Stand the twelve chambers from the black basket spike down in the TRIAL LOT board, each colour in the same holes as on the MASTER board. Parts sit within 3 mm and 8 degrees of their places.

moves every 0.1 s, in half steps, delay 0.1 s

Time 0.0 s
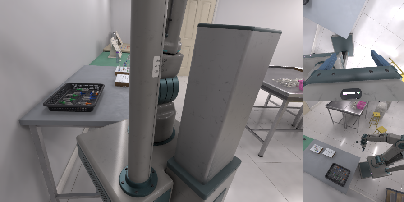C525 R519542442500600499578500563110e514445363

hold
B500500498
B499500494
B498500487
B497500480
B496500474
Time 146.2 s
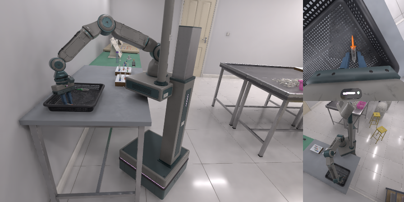C525 R389614460518598491458500409023e430506515

R501498502485500467500
R500498502484500465500
R500498500485500467500
R502498500487500476500
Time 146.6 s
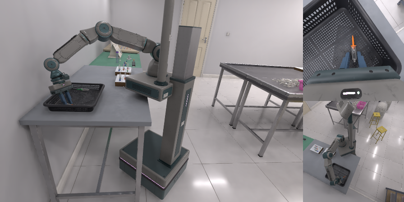C525 R388614460539590482458500409023e425519519

R502498500491500485500
R500498500496500493500
R500500500
hold
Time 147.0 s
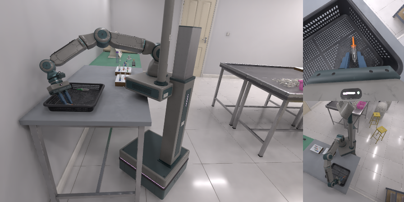C525 R388613460548585477458500409023e424523520

hold
hold
R501500496
R501498494500502500487
hold
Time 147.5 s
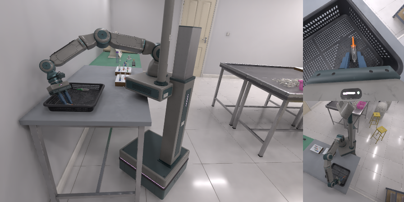C525 R389613460548585477457500409018e424523520

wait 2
R500500500500500500497
R502500500500500500497
R502500500500500500505
hold
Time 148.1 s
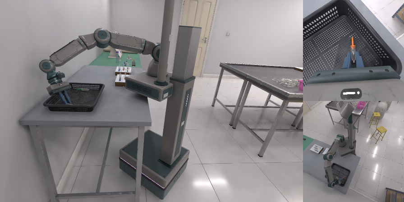C525 R389613459548585477457500410013e424523520

hold
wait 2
R500484500
R500464500
R500434502
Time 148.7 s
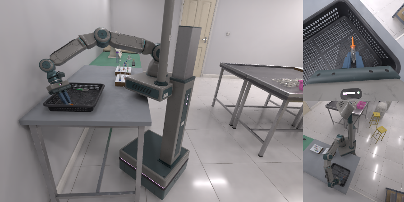C525 R389610459548585477457500410013e424521520

R500418502
R502426500
R502450499
R500476500
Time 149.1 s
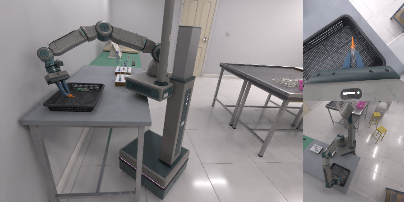C525 R389596459548585477457500410013e426512522

R500492500
hold
hold
R506496516500502500500
R514490534502506499500e508462525
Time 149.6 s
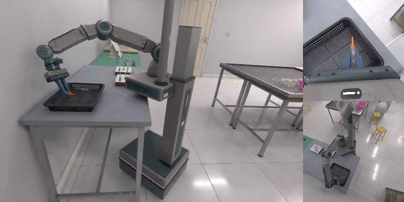C525 R389595460548585477457500410013e427510523

R527478565507520496500
R536472585511536490500
R538472594516552485500
R538474588519560480500
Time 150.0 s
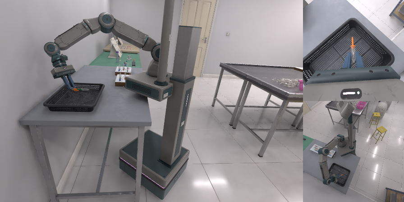C525 R395590474547584473440507420013e431495536

R537474582520564476500
R537476582518564476500
R539478582519564474500
R540480580519562472500
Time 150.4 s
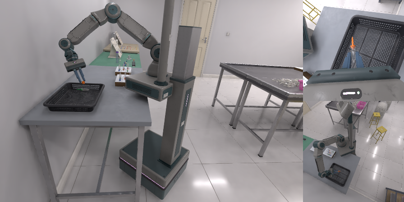C525 R403585492545581463414529458013e440482548

R538480580519562472500e542454531
R538480580518562469500e543458527
R540480580517560467500
R542482581517558465500
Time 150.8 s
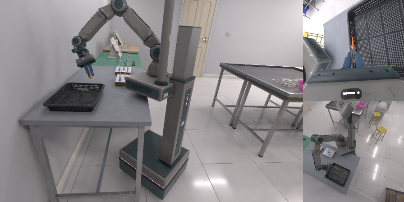C525 R411581508543577453414551505013e449473554

R542484581517558465500
R542484579517558463500
R542484581516558461500
R542486581514556460500
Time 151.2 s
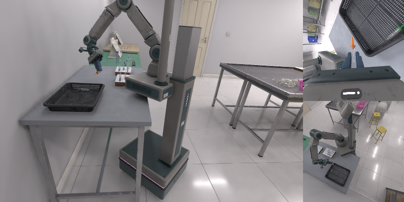C525 R420577525540573445441567546013e456468560

R544488579515554458500
R545490577515554456500
R545490577513554456500
R546490580513552456500
